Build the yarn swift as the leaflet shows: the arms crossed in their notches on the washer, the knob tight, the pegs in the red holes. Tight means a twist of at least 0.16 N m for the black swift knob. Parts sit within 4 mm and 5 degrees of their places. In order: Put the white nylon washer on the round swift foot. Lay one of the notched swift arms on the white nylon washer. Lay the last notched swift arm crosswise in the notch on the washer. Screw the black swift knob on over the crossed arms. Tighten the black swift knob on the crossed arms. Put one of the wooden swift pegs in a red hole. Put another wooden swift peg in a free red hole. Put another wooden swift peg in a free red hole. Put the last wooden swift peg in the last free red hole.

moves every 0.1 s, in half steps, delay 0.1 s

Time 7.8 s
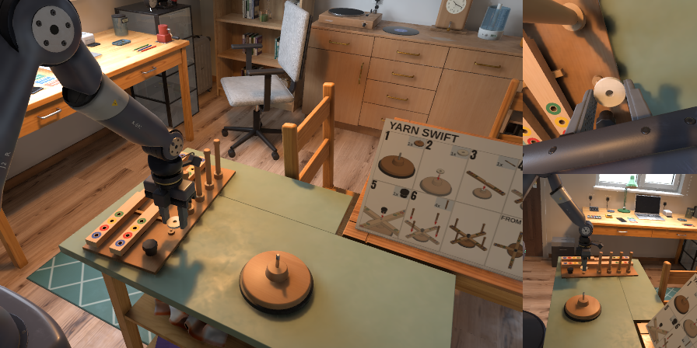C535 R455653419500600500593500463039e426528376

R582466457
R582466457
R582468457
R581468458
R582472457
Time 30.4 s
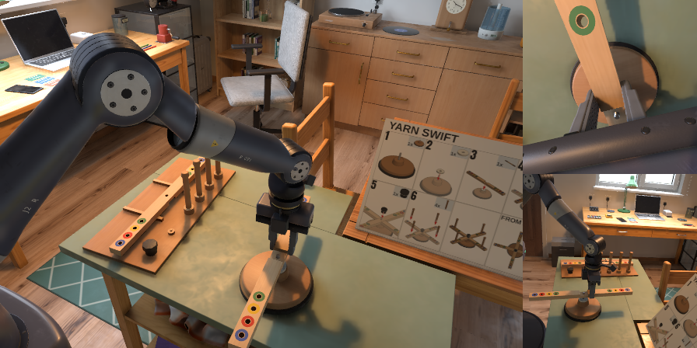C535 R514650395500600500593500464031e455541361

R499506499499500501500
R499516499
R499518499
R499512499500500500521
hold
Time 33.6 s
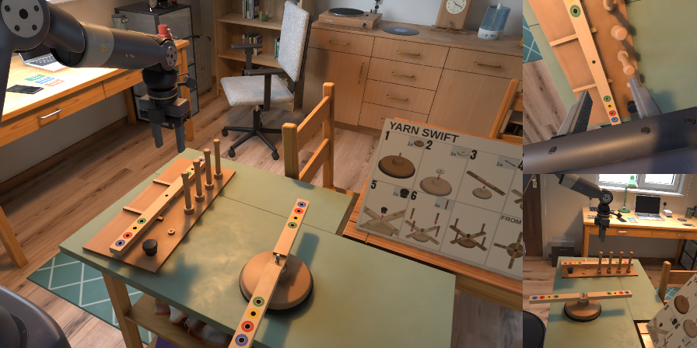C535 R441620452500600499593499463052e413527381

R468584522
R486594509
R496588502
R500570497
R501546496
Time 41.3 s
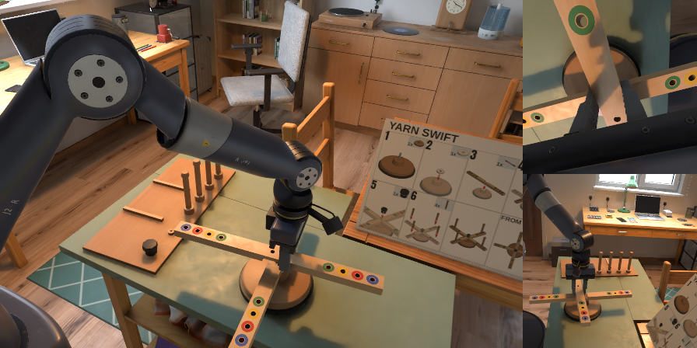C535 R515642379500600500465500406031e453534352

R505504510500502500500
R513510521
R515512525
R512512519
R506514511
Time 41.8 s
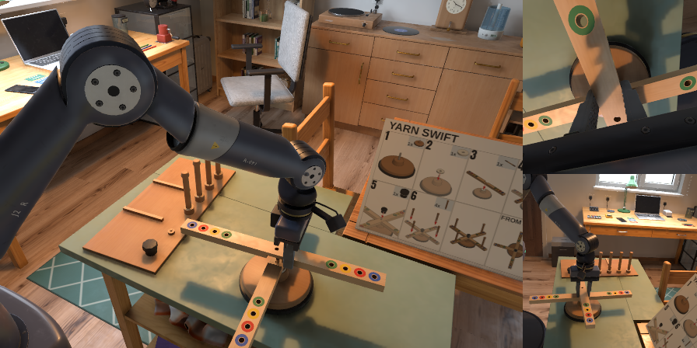C535 R518645384499600499464499407031e456539355

R502516504
R497514500
R499510499
R499508499
R499510499
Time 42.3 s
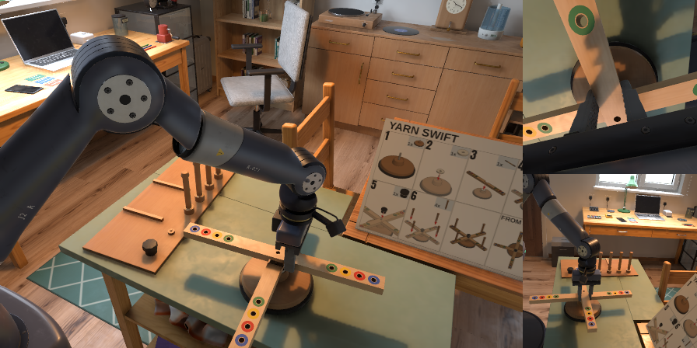C535 R519649385500600500464500407031e457541356

R499512499
R499512499
R499506499
hold
hold
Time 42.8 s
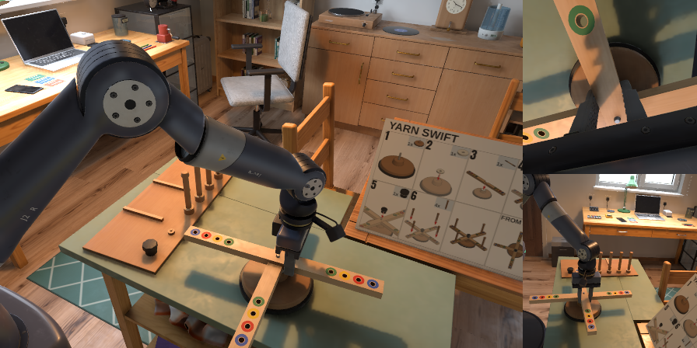C535 R519651385499600500464500407031e458542356

R500502500
R501500501
hold
hold
R499500499501502499500
R497502497
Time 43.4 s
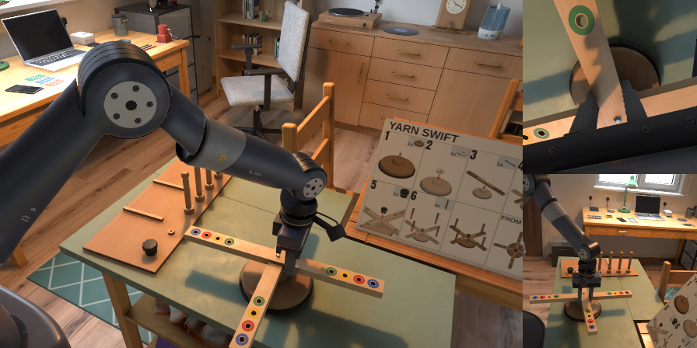C535 R519651385499600500463500407031e458543356

R494502497
R493502496
R493502496
hold
R496498502
R497498503
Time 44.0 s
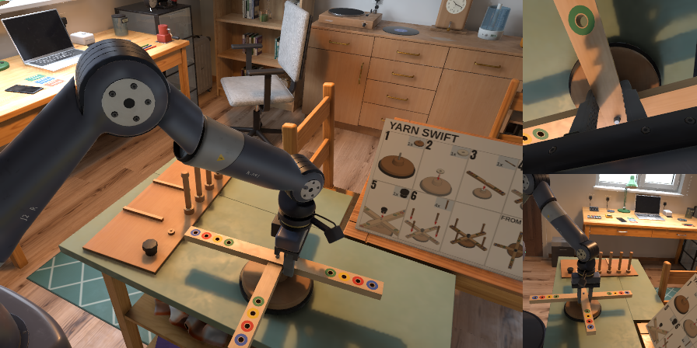C535 R518652385500600500463500407031e458542356

hold
R499498499
R500498494
hold
R500496494
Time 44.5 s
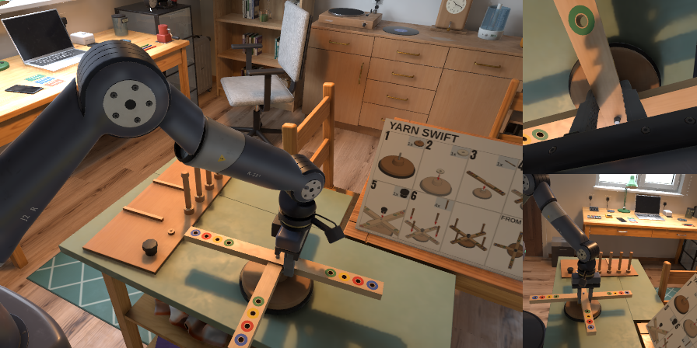C535 R519652385500600500463500407031e458542356

hold
R499498499
R497498500
hold
R497498500
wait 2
R499502499
R499508499500500500521
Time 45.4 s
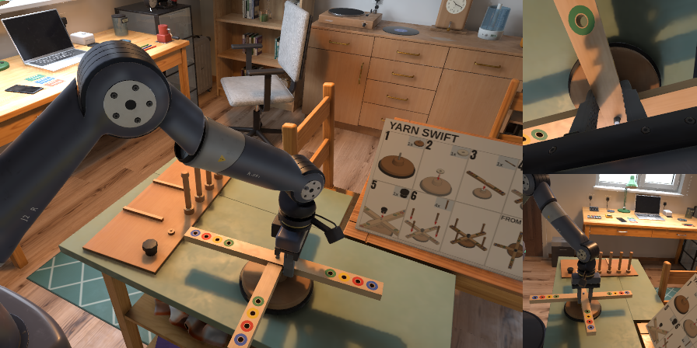C535 R518652385500600500463500407031e458543356

hold
hold
hold
hold
hold
R500476500
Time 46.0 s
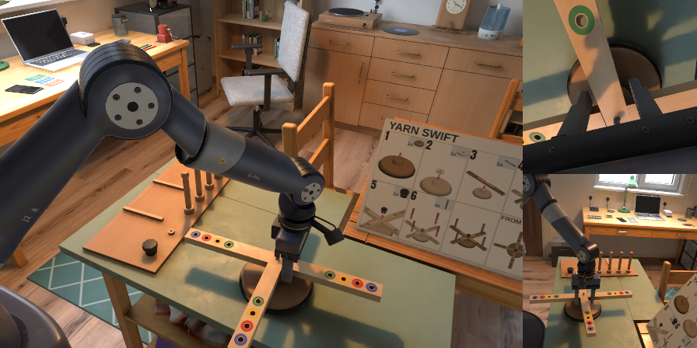C535 R518653385500600500463500407052e459543357

R496454502500498500500
R472444506500488500500
R447448513500476500500
R428458518500468500500
R419472519500464500500
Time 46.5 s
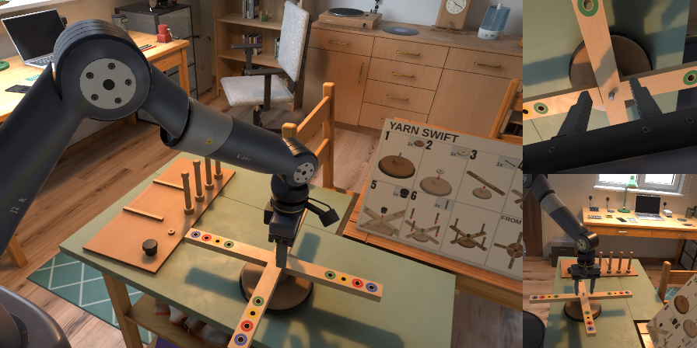C535 R511642387500600500475500403052e449532356

R414480521500462500500
R413484522500462500500
R416488522499462501500
R416492522499460501500
R417500521501462501500
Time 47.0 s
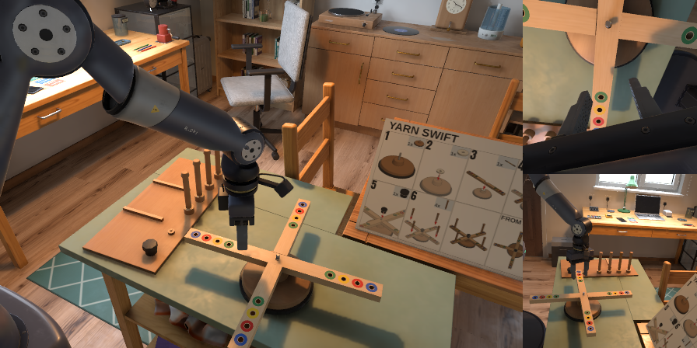C535 R487637393500600500512500401052e435522357

R414504521501462501500
R413508522500462500500
R416512522500462500500
R416516522499462501500
R417518521500462503500
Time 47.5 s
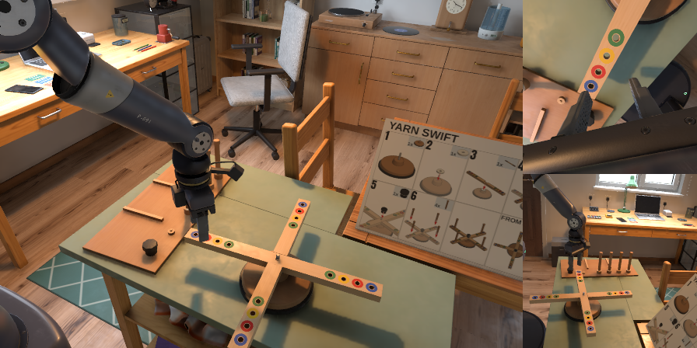C535 R464640399501600500547500412052e424518360

R421520519501464501500
R423520518500466500500
R426520518500468500500
R434518518501470501500
R447516513501474501500
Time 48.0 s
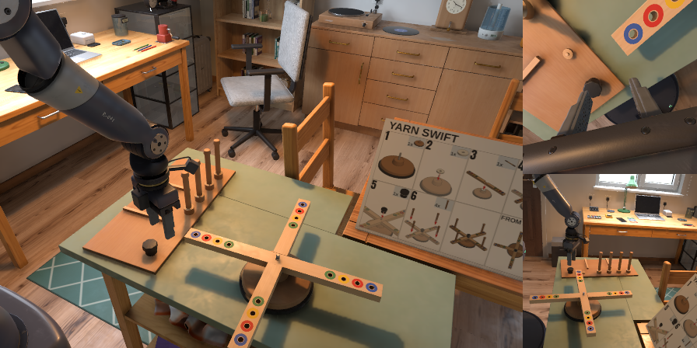C535 R441646405500600500575500434052e416518366

R462512508501482501500
R480506503
R494500500500498500500
hold
hold
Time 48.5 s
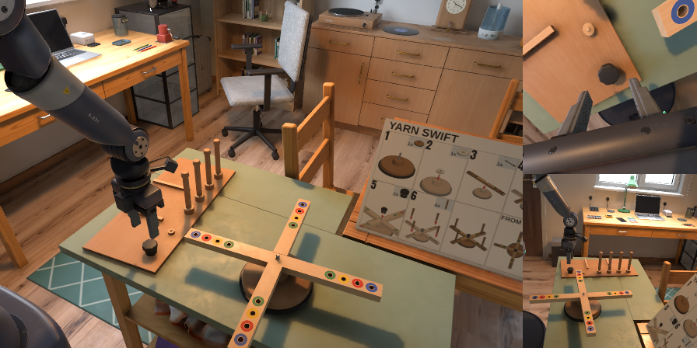C535 R436648407500600500581500441052e414518367

hold
hold
R501500499
R504500498
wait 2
R499500499
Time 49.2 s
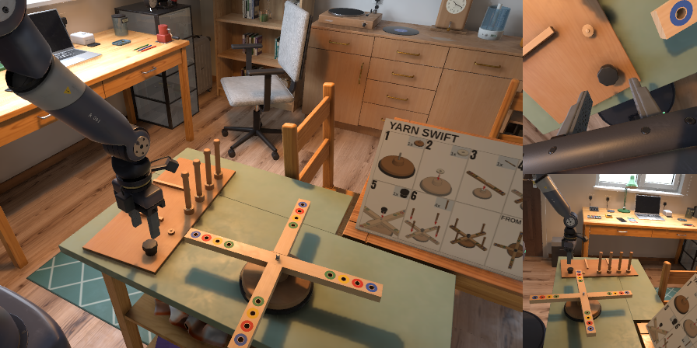C535 R436648406500600500581500441052e415518367

hold
R500508500500502500500
R500522500500506500500
R499536501500508500500
R499544501500508500500
R499546501500508500500
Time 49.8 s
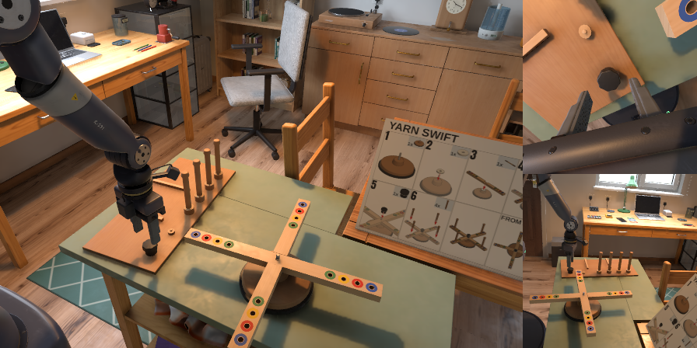C535 R436655407500600500577500437052e417523373

R500544500
R500536500
R499524499
R499514499
hold
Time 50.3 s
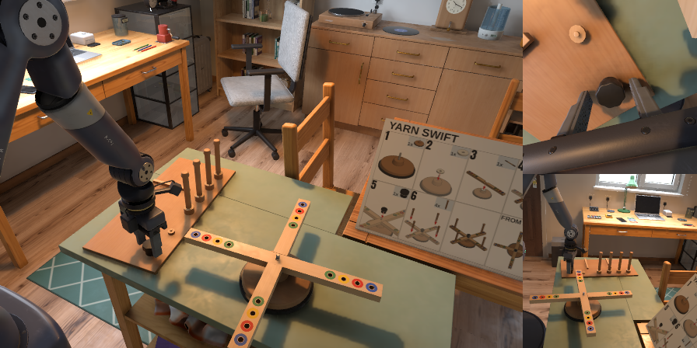C535 R436664407500600500576500435052e420528379

R501500499
R501498499501500501460
R501498499501500501460
R500498497500500500460
R499500499500500500460
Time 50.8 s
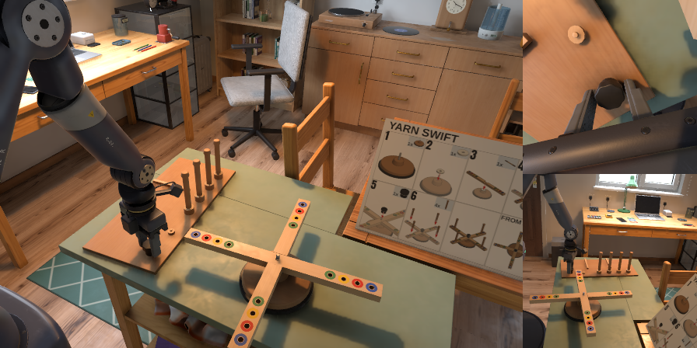C535 R436664407500600500576500435034e421528379

hold
hold
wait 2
R501478499
R504454498500496500500
R515432495500484500500
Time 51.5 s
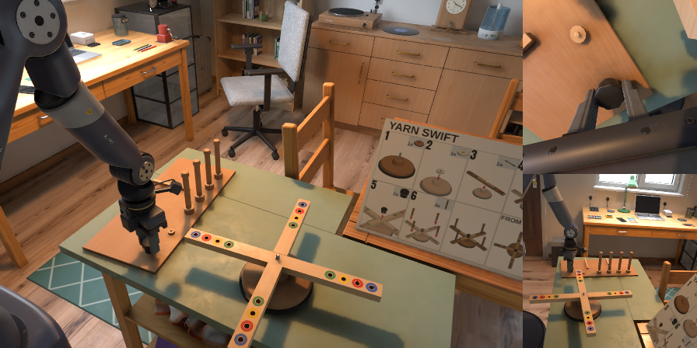C535 R436659407500600500577500436034e419525376

R531420491500470500500
R549428486499454499500
R563444483499442499500
R567450481499436501500
R567454481500436500500
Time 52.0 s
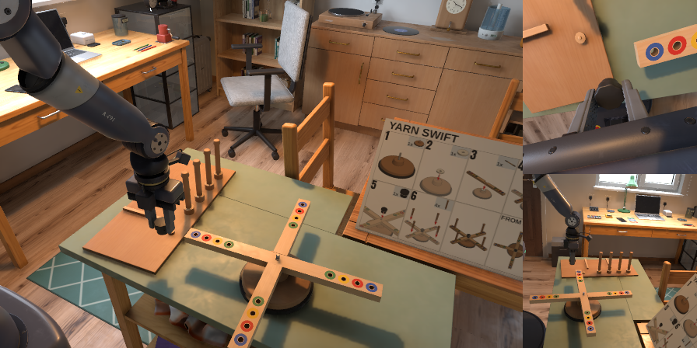C535 R450641404499600500597501477034e419517362

R570460481499434499500
R570466481499434499500
R573472481500434500500
R576478478500434500500
R579484478499434499500
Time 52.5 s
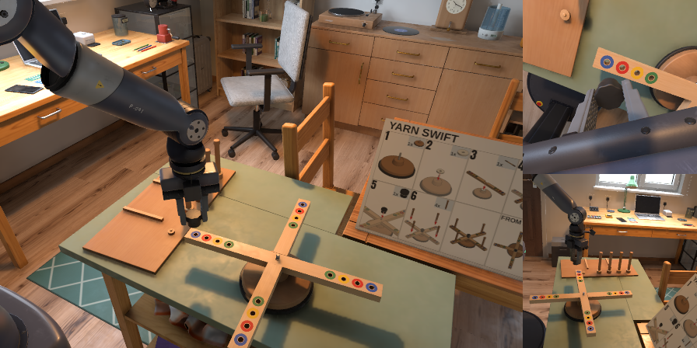C535 R470633398499600500592501539034e425517356

R577490479499436499500
R574498479500438500500
R567506481501442499500
R560508483501446499500
R555510486499452499500
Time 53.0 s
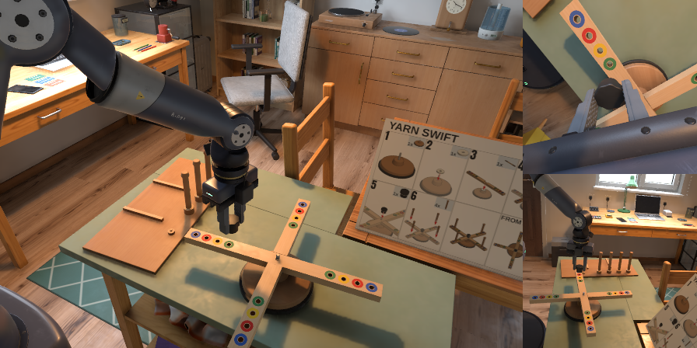C535 R491633393499600500552500585034e436522356

R549516486499456499500
R546520486500456500500
R546520486500456500500
R548522487501458499500
R541520489501464499500
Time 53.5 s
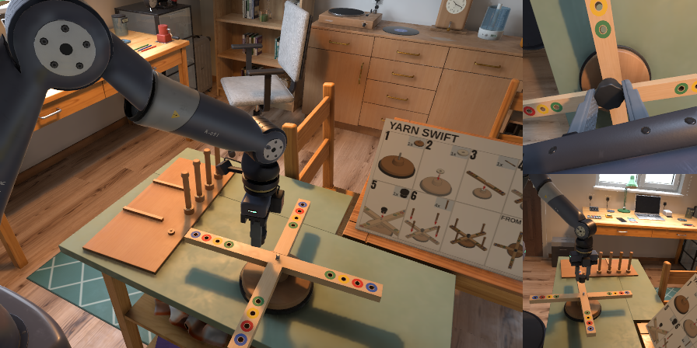C535 R503638390500600500517500598034e445529356

R528514491500472500500
R514506494
R503502497500496500500
hold
hold
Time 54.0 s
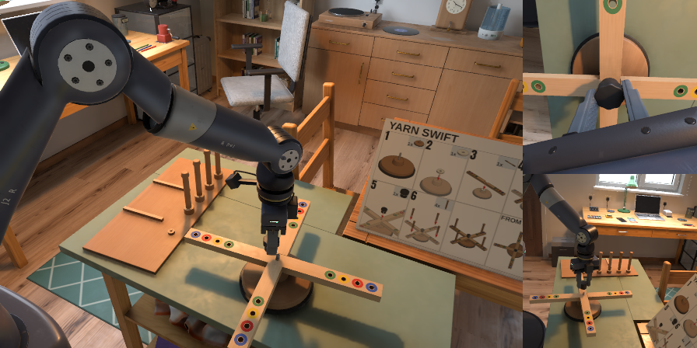C535 R507640389499600500504500600034e449532356

hold
hold
R497498500
hold
R497498500
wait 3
R508502497
R517506494
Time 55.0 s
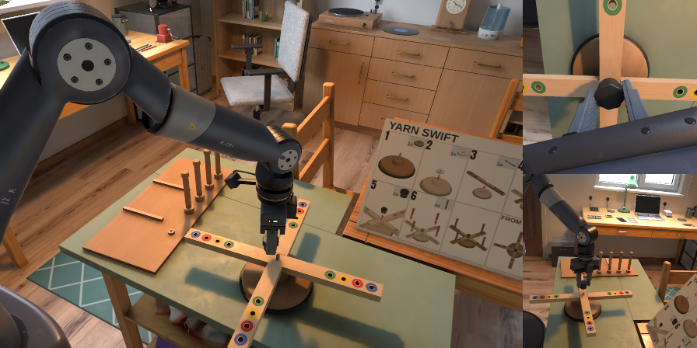C535 R507640389499600500504500600034e449532356

R518508492
R515506492
R508506494
R503508497
R499510499
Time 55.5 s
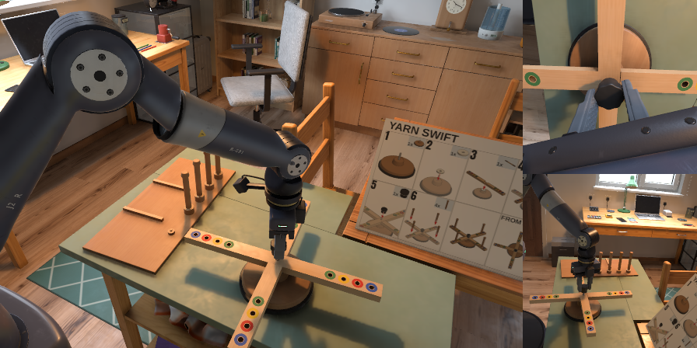C535 R511642388499600500504500600034e452535356

R499510499
R499510499
R499510499
hold
R499502499
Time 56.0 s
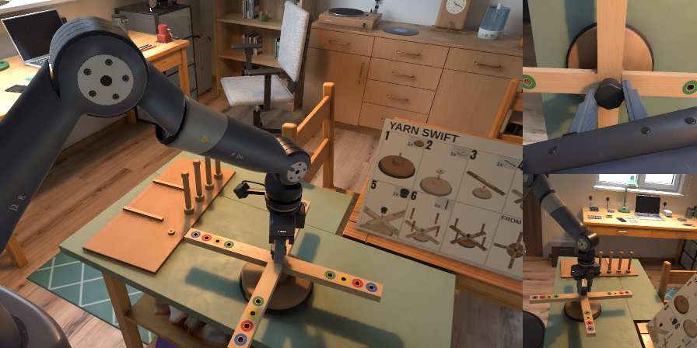C535 R511645388499600500504500600034e452536357

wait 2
R499502499499544499500
R499502499500588497500
R499502499501604499500
R499502499500604500500
R499502499500606500500
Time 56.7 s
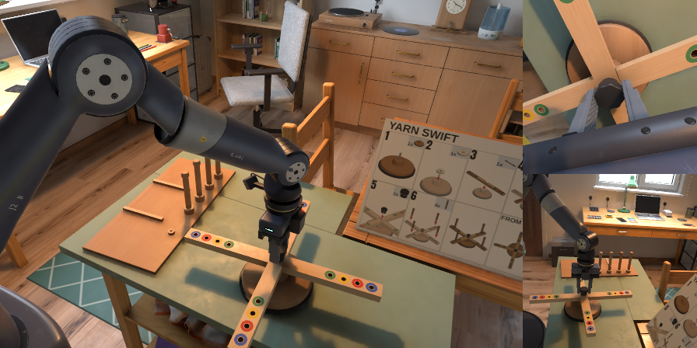C535 R511645387500600500569500572034e452536357

R499502499501604499500
R497502500501606499500
R497502500501606499500
R497502500501604499500
R497502500501606499500
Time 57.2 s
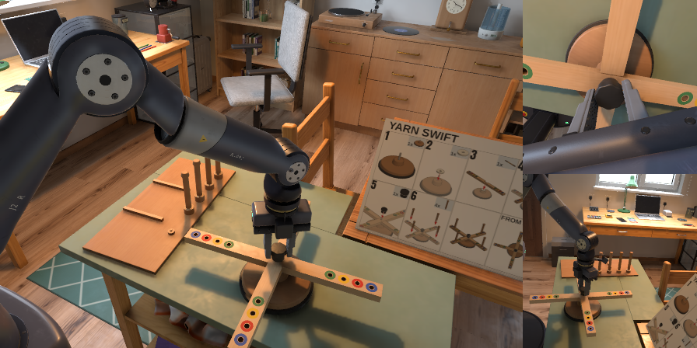C535 R511645387500600500600500491034e452536357

R497500500501606499500
R497500500501606499500
R497500500499606499500
R497500500499604499500
R497500500499604499500
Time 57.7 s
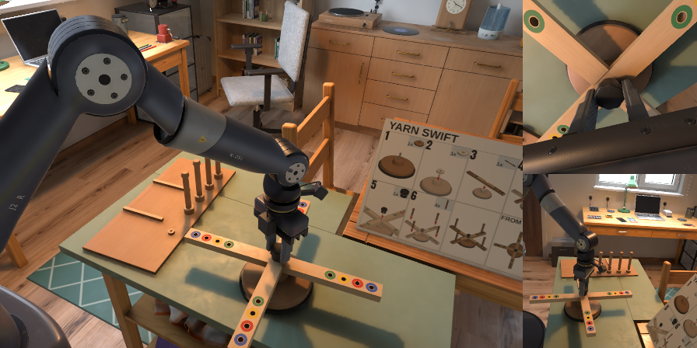C535 R511645387499600500546500411034e452536357

R497500500499604499500
R499500501499606499500
R499500501500604500500
R499500501500604500500
R500500500500604500500
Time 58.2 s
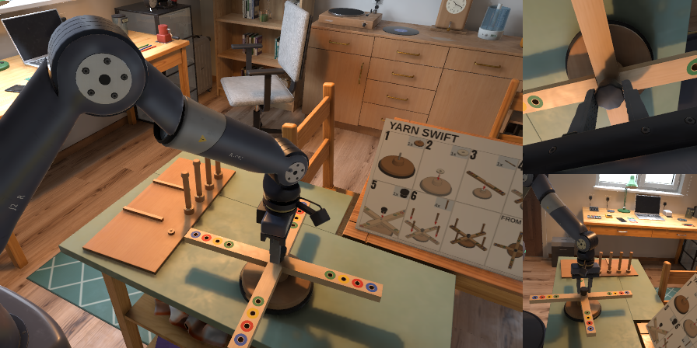C535 R511645388500600500451500413034e452536357

R500500500500604500500
R500500500500604500500
R500500500500604500500
R500500500500606500500
R500500500500604500500
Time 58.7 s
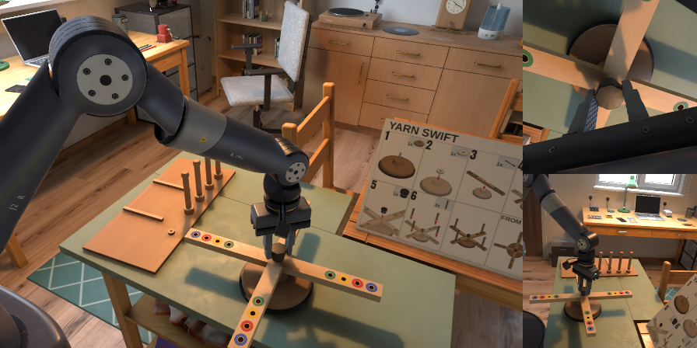C535 R511645388500600500400500504034e452536357

R500500500500604500500
R499500499500602500500
R499500499500596500500
R499500499500562500500
hold
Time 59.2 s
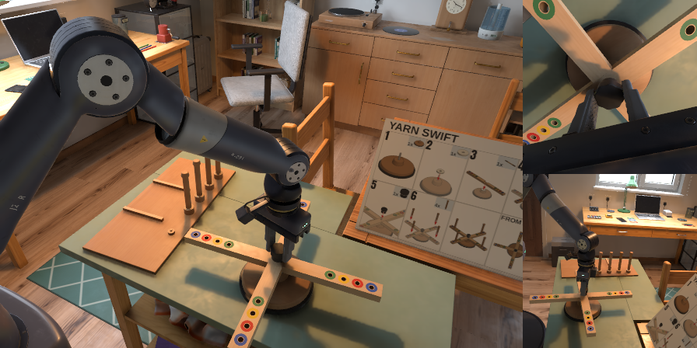C535 R511645388500600500437500578034e452536357

hold
R499500499500500500500
R499500499500500500514
R499500499500500500512
R497500497500494500500
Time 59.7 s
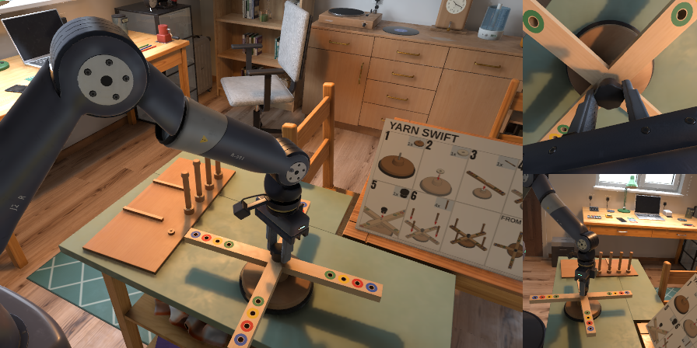C535 R511646388500600500438500578043e452536357

R497500497500456500500
R499498499500418500500
R500498500500402500500
R500498500500398500500
R499498499500398500500
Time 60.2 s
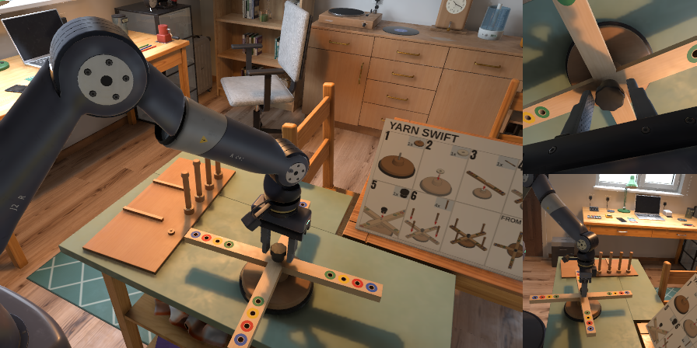C535 R511646388500600500404500529046e452536357

R499498499500396500500
R499498499500398500500
R499500499500398500500
R499500499500398500500
R500498500500398500500
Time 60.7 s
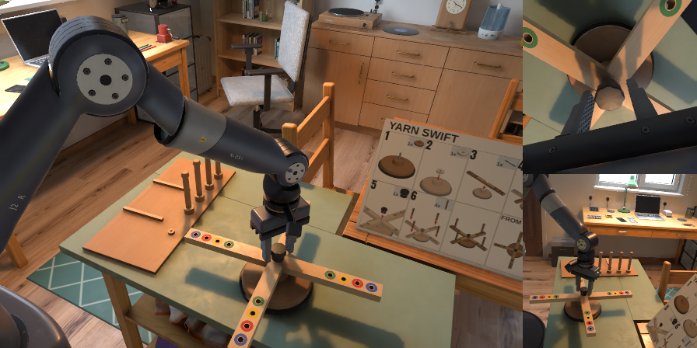C535 R511646388500600500430500428046e452536357

R500498500500398500500
R499498499499396501500
R499498499499398501500
R500498500500400500500
R499500499500398500500
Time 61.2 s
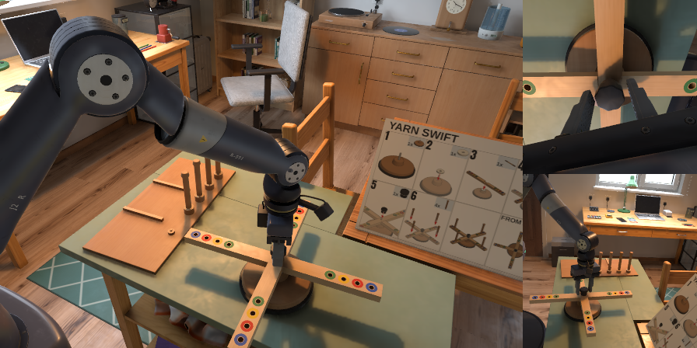C535 R511646388500600500510500401046e452536357

R499500499500396500500
R499498499500398500500
R499498499499398501500
R499498499499398501500
R500500500500396500500
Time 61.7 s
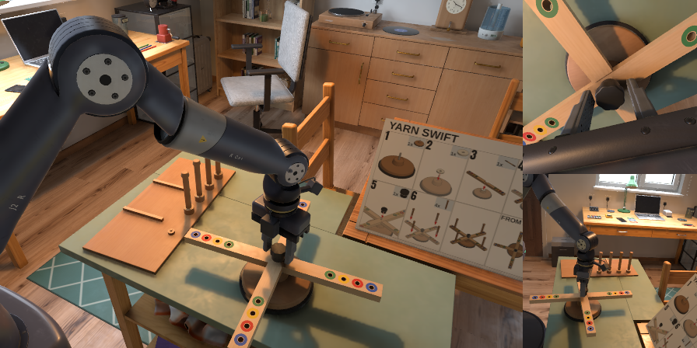C535 R511646388500600500593500462046e452536357

R499498499500396500500
R499498499500398500500
R499498499500398500500
R499500499500396500500
R499498499500398500500
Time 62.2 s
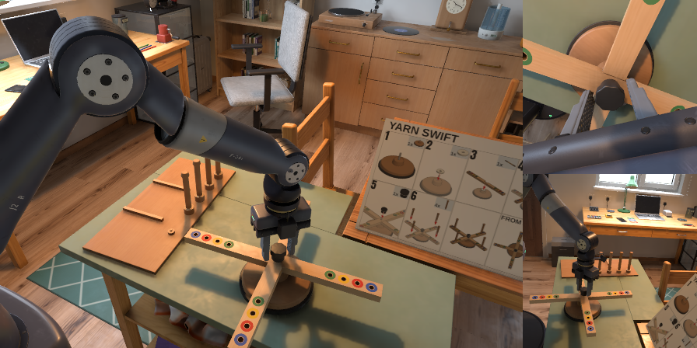C535 R511646388500600500583500556046e452536357

R499498499500398500500
R500498500500396500500
R500500500500404500500
R497500500500440500500
R497498500500480500500
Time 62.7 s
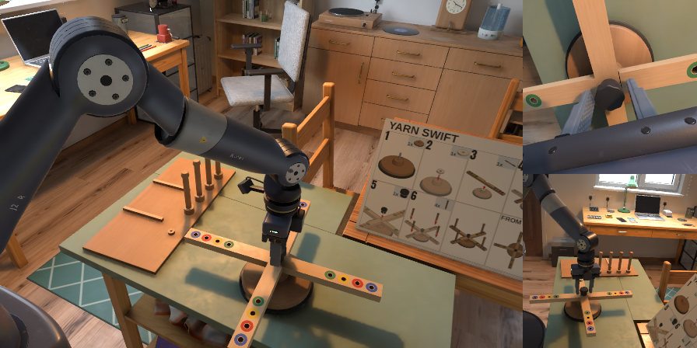C535 R511646388500600500515500599046e452536357

hold
R500498497500500500460
R499498499500502500460
R499498499500502500460
R499500499500500500465
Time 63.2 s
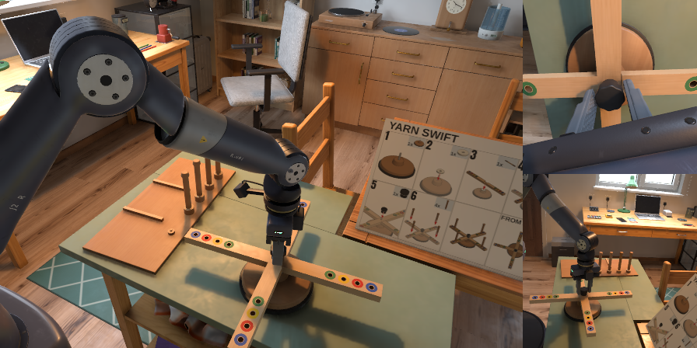C535 R511646388500600500512500599035e452536357

R499500499500506500500
R499500499500544500500
R499500499500584500500
R499500499500600500500
R499498499500600500500
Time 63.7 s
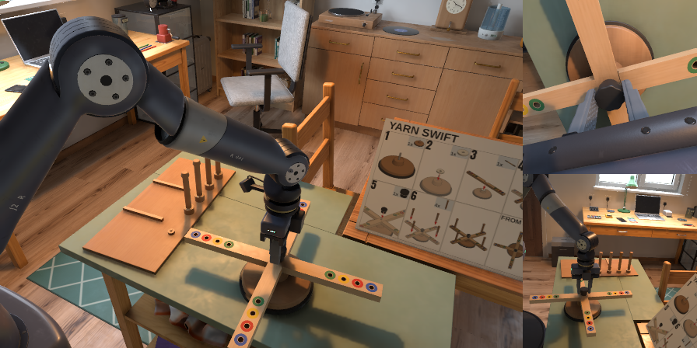C535 R511646388500600500560500580034e452536357

R499498499500602500500
R499498499501604499500
R499498499499604499500
R499498499499604499500
R499498499501602499500
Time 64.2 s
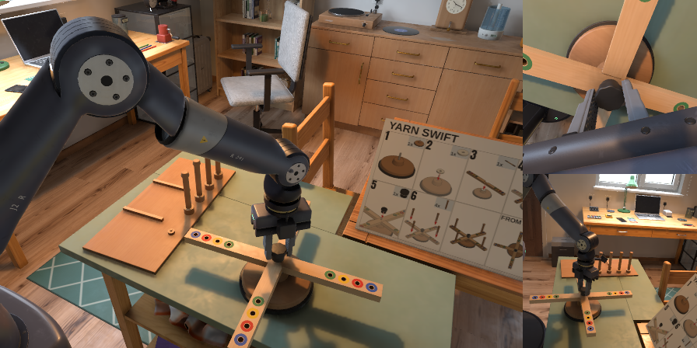C535 R511646388499600500600501494034e452536357

R499498499501602499500
R499498499500602497500
R499498499499602499500
R499498499499602499500
R499498499499602499500
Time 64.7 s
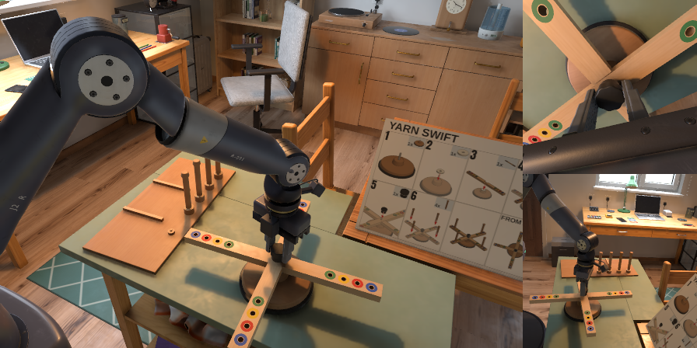C535 R511646388499600500560501420034e452536357

R499498499499602499500
R499498499499602499500
R499498499499604499500
R499498499499602499500
R497498500499604499500
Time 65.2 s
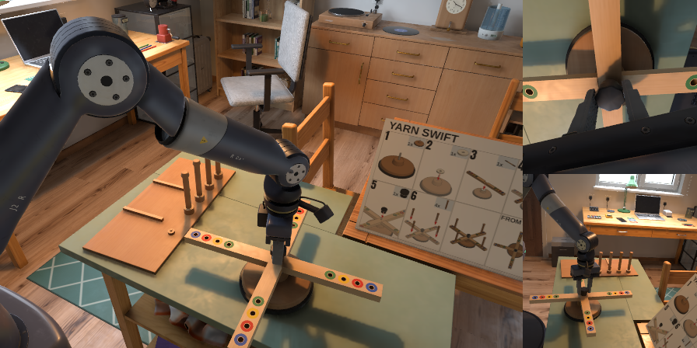C535 R511646388500600500466500406034e452536357

R497498500500604500500
R497498500500602500500
R497498500500602500500
R497498500500602500500
R499498499500604500500
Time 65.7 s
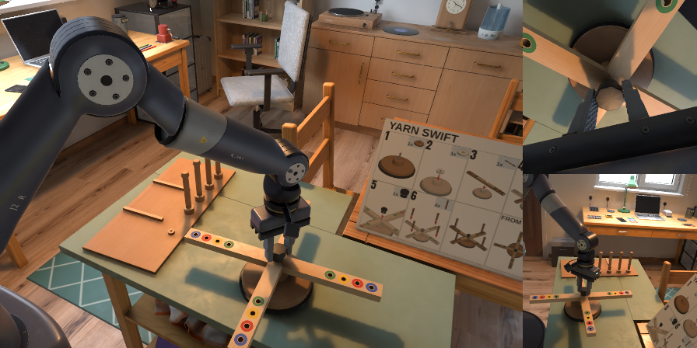C535 R511646388500600500403500475034e452536357

R499498499501604499500
R499498499501602499500
R497498500500604500500
R497498500500596500500
R500498500501560499500
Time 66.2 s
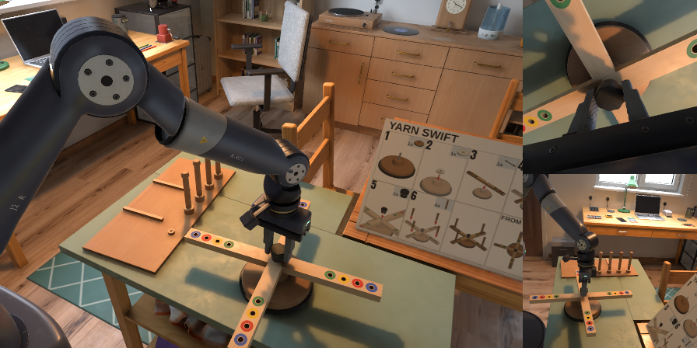C535 R511646388500600500431500572034e452536357

hold
hold
hold
hold
R499498499500500500514
R499498499500500500512
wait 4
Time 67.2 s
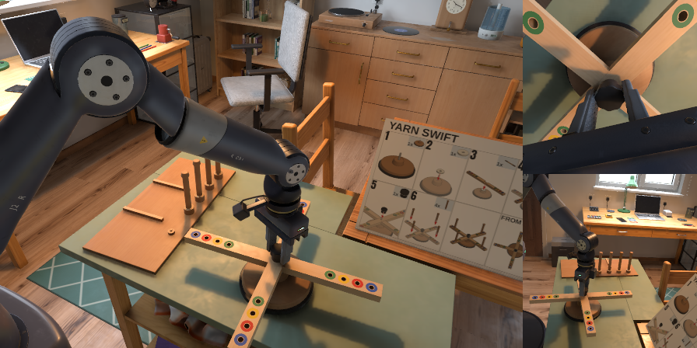C535 R511646388500600500438500578034e452536357

hold
hold
R499500501500492500500
R499500501500456500500
R499498499500418500500
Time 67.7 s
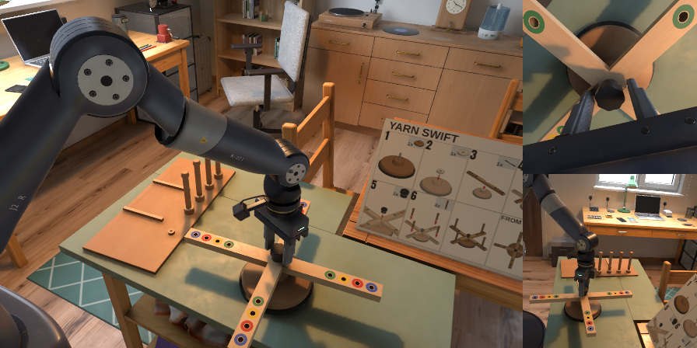C535 R511646388500600500427500568046e452536357

R499498499500402500500
R499498499500398500500
R499498499500398500500
R499498499500398500500
R499500499500398500500
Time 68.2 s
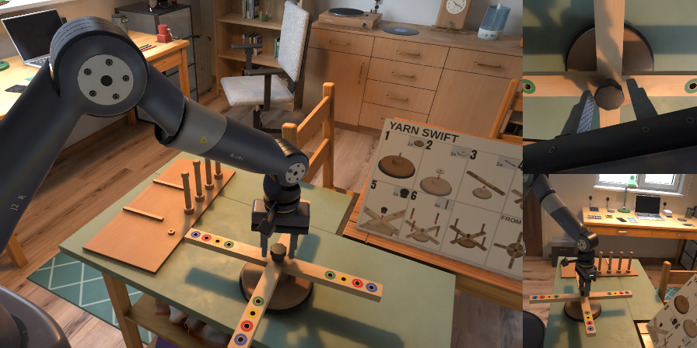C535 R511646388500600500401500489046e452536357

R499500499500396500500
R499498499500396500500
R500498500500398500500
R500498500500398500500
R499498499500398500500
